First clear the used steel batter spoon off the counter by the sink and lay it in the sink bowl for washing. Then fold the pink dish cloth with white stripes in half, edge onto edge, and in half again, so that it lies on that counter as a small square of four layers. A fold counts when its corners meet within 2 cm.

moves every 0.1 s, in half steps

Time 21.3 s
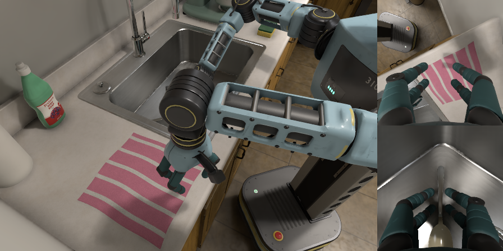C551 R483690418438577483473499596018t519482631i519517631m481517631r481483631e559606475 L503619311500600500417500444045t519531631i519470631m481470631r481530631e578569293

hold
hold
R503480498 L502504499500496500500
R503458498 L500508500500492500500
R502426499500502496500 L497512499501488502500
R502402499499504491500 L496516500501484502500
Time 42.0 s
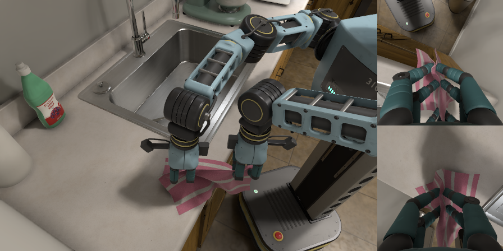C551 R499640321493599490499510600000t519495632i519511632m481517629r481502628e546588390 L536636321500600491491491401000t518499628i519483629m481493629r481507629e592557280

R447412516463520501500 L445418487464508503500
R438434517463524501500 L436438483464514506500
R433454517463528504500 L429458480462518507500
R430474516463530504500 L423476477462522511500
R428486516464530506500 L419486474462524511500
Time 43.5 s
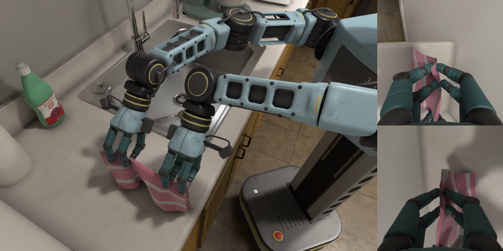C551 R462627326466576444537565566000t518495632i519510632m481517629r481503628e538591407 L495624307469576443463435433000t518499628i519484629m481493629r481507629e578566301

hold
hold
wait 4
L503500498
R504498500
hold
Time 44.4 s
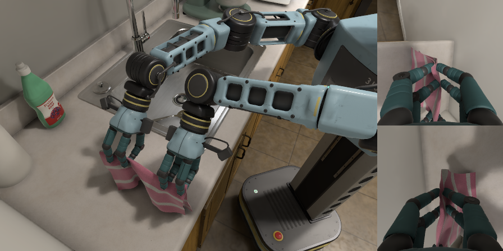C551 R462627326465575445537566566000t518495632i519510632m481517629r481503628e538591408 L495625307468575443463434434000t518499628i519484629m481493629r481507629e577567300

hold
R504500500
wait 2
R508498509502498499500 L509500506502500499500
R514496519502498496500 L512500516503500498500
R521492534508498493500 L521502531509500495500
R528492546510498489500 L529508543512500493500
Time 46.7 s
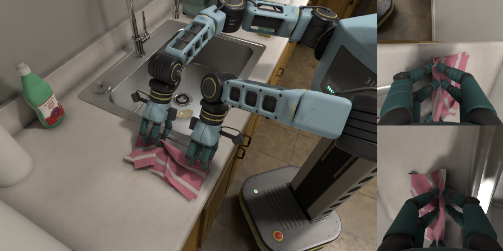C551 R478649354479590463545543579000t518493631i519509631m481516629r481501628e537592435 L510647335479590463456457421000t518501628i519485629m481493629r481508629e574573304

Rt501482500i500515500m500508502r500474503 Lt500524503i500491503m500483502r500516502
Rt500483501i500517502m500510503r500477503 Lt500518502m500483503r500517503
Rt500493500i500509501m500505501r500489501 Lt500507500i500494501m500492501r500508501
Rt500499500i500503500r500497500 Lt500501500i500498500
Ri500502500m500503500r500501500 Lt500499500
Lr500499500
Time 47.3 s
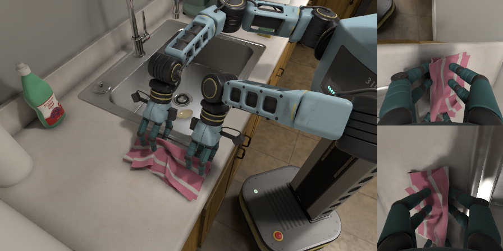C551 R478649355479591463545542579029t519476631i519522631m481522631r481477631e537592435 L511648334479591463456458421030t518523631i519477631m481476631r481523631e574573303

Ri500503501m500503501
Rm500503501
Rm500504501
Ri500503501
Rm500504501
R500500500i500504501
R497500502501500502500e501492495 L505500497
R491498505503502505500m500504501e501490495 L509500495
R485496509503504510500e500490496 L512500493
R478496513507508515500i500503501m500504501 L514498492
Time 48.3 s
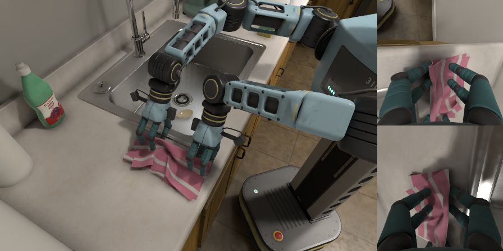C551 R477648355478591464545542579031t519476631i519524631m481523631r481477631e537591434 L511648334479591463456458421030t518523631i519477631m481476631r481523631e574573303

R471494518509510518500 L518500491
R469494519512510521500i500499500 L520500490
R469494519512510521500 L520500490
R471494518511510519500i500498499 L517498490
R474496516509508515500 L515498491
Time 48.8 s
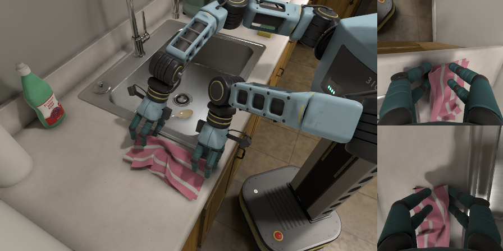C551 R470647359464589473544542579031t519476631i519524631m481524631r481477631e538589434 L515648332479591463456458421030t518523631i519477631m481476631r481523631e575571300

R479496512508506514500 L514498492
Rm500502501
hold
Rm500501500
Rm500501500
hold
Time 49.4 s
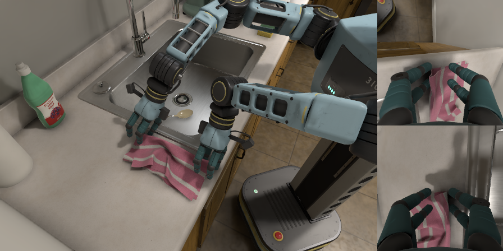C551 R468647360459588476544542579031t519476631i519523631m481524631r481477631e538588433 L516648332479591463456458421030t518523631i519477631m481476631r481523631e576570299

Rt500504500i500496500m500495500r500505500 Lt500496500i500505500m500504500r500495500
Rm500494500
Rt500504500i500496500 Lt500496500m500504500
Rt500504500i500496500m500494499r500505500 Lt500496500i500505500m500504500r500495500
Rt500504500i500496500m500494499r500505500 Lt500496500i500505500m500504500r500496500
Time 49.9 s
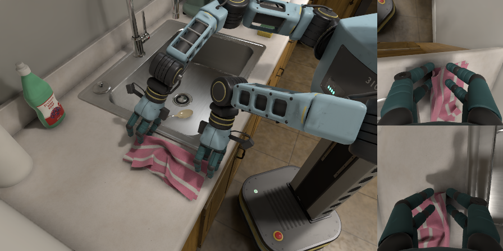C551 R468647360459588476544542579020t519482631i519518631m481518631r481483631e538588433 L516648332479591463456458421019t518518631i519483631m481481631r481517631e576570299

Rt500504500i500496500m500494500 Lt500496500m500504500r500495500
Rt500504500i500496500r500505500 Lt500496500i500505500m500504500r500495500
Rt500504500i500496500m500496500r500505500 Lt500496500i500505500m500504500r500496500
Rt500504500i500496500m500495500 Lt500496500i500505500m500504500r500495500
Rt500504500i500496500m500495500r500505500 Lt500496500i500505500m500504500r500495500
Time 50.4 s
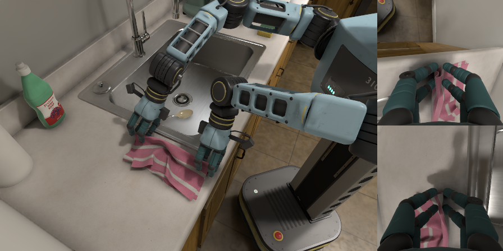C551 R468647360459588476544542579008t519488631i519513631m481511631r481489631e538588433 L516648332479591463456458421006t518512631i519490631m481487631r481510631e576570299

Rt500504500i500496500m500495500r500505500 Lt500496500i500505500m500504500
Rt500504500i500496500m500495500r500505500 Lt500496500i500505500m500504500r500495500
Rt500504500i500501500m500495500r500505500 Lt500496500i500505500m500502500r500495500
Rt500504500m500494499r500506499 Lt500495500i500505500m500499500r500495500
Rt500504500i500502500m500493499r500507499 Lt500495500i500505500r500495500
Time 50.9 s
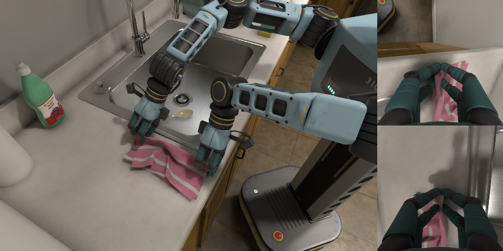C551 R468647360459588476544542579001t519494631i519511631m481508633r481492632e538588433 L516648332479591463456458421000t518507632i519494632m481488631r481505632e576570299

Rt500504500m500496499r500503499 Lt500494500i500506500m500499500r500494500
Rt500504500 Lt500493500i500506499
Rt500501500i500499500m500494498r500506498 Lt500494497i500509496m500508498r500494497
Rt500503498i500493498m500488495r500512495 Lt500490495i500516492m500515495r500488494
Rt500506496i500487495m500483492r500518492 Lt500486493i500522489m500521492r500483491
Rt500508496i500485494m500479490r500521490 Li500521489r500482490
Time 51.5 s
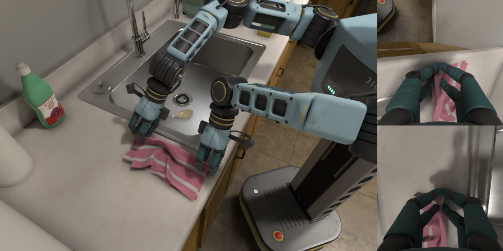C551 R468647360459588476544542579000t519498630i519509630m481508633r481492633e538588433 L516648332479591463456458421000t518505632i519494633m481488632r481504632e576570299

hold
Ri500487494
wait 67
R501488497 L502490496
R498476492 L500478493
R493458485 L497460488
R490444480 L492446484
R486428473 L487434475
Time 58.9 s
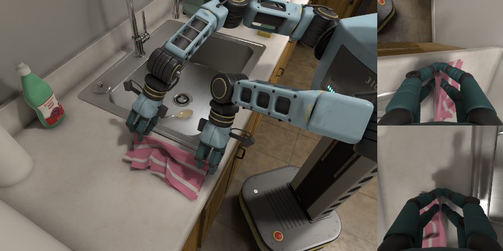C551 R467642359459588476544542579000t519498630i519509630m481508633r481492633e538586431 L515643330479591463456458421000t518505632i519494633m481488632r481504632e577568298

R482420466 L483426468
R477416458 L480424459
R473418448498502501500 L475424452
R469422441 L470430443
R466432436 L467436438
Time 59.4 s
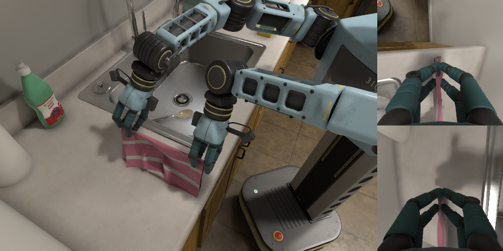C551 R462628351459588476545542579000t519498630i519509630m481508633r481492633e538583419 L511630323479591463456458421000t518505632i519494633m481488632r481504632e580565294

R468446435489500509500 L464450433
R469464437479500515500 L463464431
R469480437469500521500 L465478430498500501500
R466490441462500523500 L464486433
R469498444464500522500 L465492439
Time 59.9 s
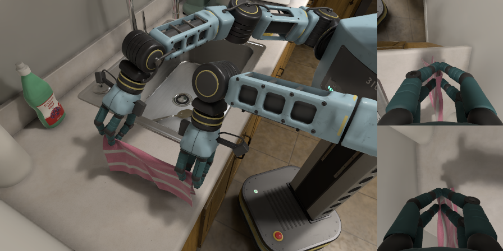C551 R455620338453581465541555573000t519498630i519509630m481508633r481492633e540585407 L504623310479591463456458421000t518505632i519494633m481488632r481504632e581565290

R472500449467500520500 L469496444
R479500457473500517500 L476498453
R485500467478500513500 L483498464
R490498480 L491498477
hold
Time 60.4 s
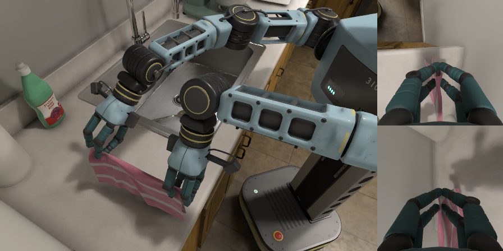C551 R450620330446569452535570562000t519498630i519509630m481507633r481492633e539589405 L499622302479591463456458421000t518505632i519494633m481488632r481504632e580568289

R501498497
hold
hold
L503498501
hold
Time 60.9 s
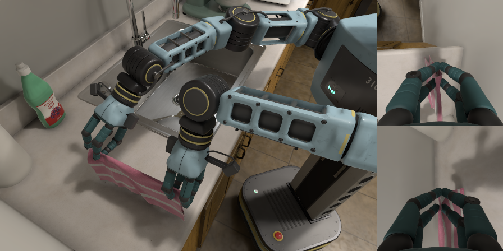C551 R449620329445568451534572561000t519498630i519509630m481507633r481492633e539589405 L499622301479590463456457421000t518505632i519494633m481488632r481504632e580568289

hold
hold
L504498502
hold
hold
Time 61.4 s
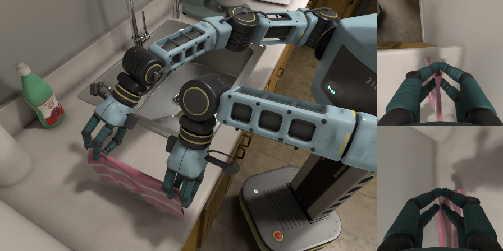C551 R449620329445568451534572561000t519498630i519509630m481507633r481492633e539589405 L499622301479590463456457421000t518505632i519494633m481488632r481504632e580568289

L503498501
hold
hold
L503498501
hold
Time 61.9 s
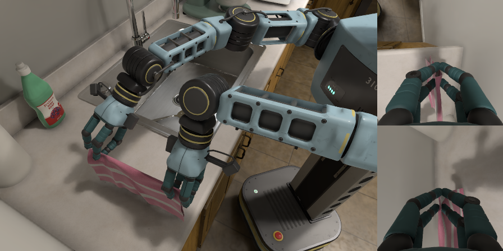C551 R449620329445568451534572561000t519498630i519509630m481507633r481492633e539589405 L499622301479590463456457421000t518505632i519494633m481488632r481504632e580568289

hold
hold
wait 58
R510506505503500498500 L508506505
R517514509509500495500 L514514508
R524524516517500490500 L523524514
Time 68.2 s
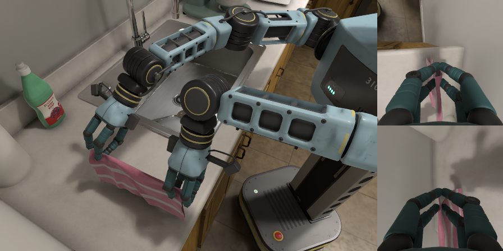C551 R450622330446569453535570562000t519498630i519509630m481507633r481492633e539589405 L499623302479590463456457421000t518505632i519494633m481488632r481504632e580568289

R531532521524500485500 L531530524
R537534534532500483500 L536532537e504494502
R541534548537500480500 L540532551
R542534558534500482500 L542534561
R543536563527500483500 L542536566
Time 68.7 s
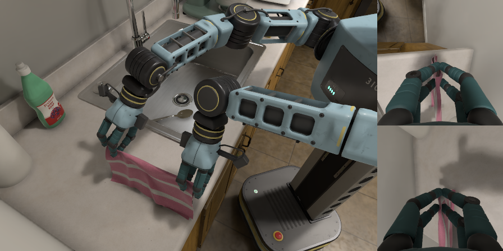C551 R456628336453582466541554574000t519498630i519509630m481508633r481492633e539588406 L505629308479590462456457421000t518505632i519494633m481488632r481504632e581566289

R542540566522500487500 L542540566
R541544564517500490500 L541542564
R540548562 L539546561
R539550561 L538550559
R538550559 L535550558
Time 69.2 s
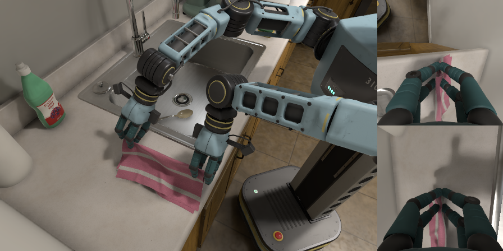C551 R463637349458587476544543579000t519498630i519509630m481508633r481492633e537587419 L512638321479590462456457421000t518505632i519494633m481488632r481504632e579566292

R537550557501500497500e500502570 L536550555
R534546552 L534544552
R531540547 L530538545
R526532538 L525530537
R519524528 L519522528
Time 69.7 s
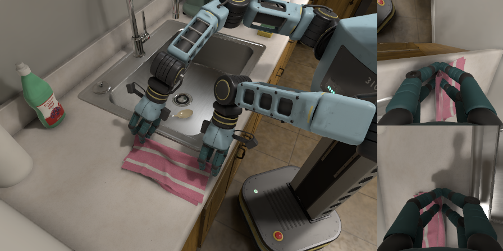C551 R468645358458588476544543579000t519498630i519509630m481508633r481492633e538587432 L517645330479590462456457421000t518505632i519494633m481488632r481504632e577568297

R515516517 L513514518
R510508508
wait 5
R502498499
R501496497 L502500496
hold
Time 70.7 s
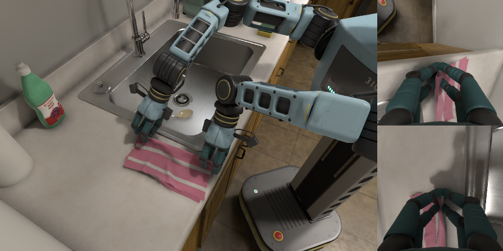C551 R470647360459588476544543579000t519498630i519509630m481508633r481492633e538587434 L519647333479590463456457421000t518505632i519494633m481488632r481504632e576569299

hold
hold
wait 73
R501488497 L501488497
R499476494 L498476492
R493458488 L493460488
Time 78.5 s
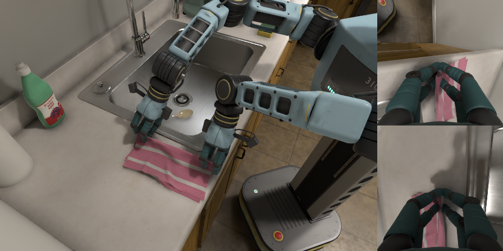C551 R469646360459588476544543579000t519498630i519509630m481508633r481492633e538587434 L518646332479590463456457421000t518505632i519494633m481488632r481504632e577569298

R490444483 L490448483
R485430476 L485434476
R483420468 L481426469
R478416460 L478422460503500498500
R475418452 L473424451505500497500
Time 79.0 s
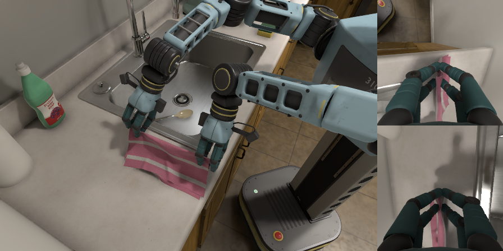C551 R466635356459588476544542579000t519498630i519509630m481508633r481492633e538583428 L516636328479590463456457421000t518505632i519494633m481488632r481504632e579565295

R469424444 L470428443507500496500
R467430438499500503500 L466436436507500496500
R465446435491500508500 L463450431
R466464432479500512500 L461464428
R463484431469500519500 L460480426
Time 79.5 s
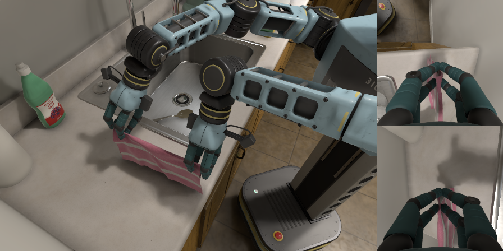C551 R459621344457586473543546578000t519498630i519509630m481508633r481492633e539583410 L508623316482593467455462419000t518505632i519494633m481488632r481504632e581565290

R464496433464500522500 L461490428
R464502437464502522500 L463498431
R470506443467502520500 L467500438
R476504453473502517500 L474500450
R483504464481500514500 L481500460
